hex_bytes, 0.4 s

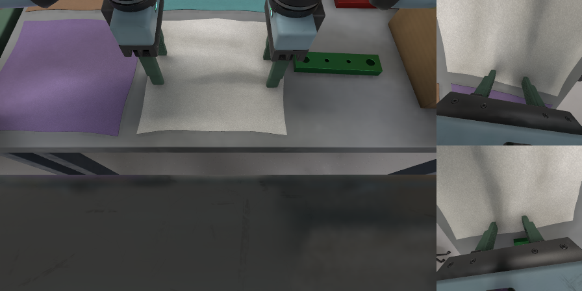R 97 312 276, 0 100 0, -1 0 100, 53. L -108 305 278, 0 100 1, 1 1 -100, 56. Base. Head 0 69. Camera 325, 0 93 36, 100 0 0

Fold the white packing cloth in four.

8008018488008008007D580180B8688008008007D1800800800800800
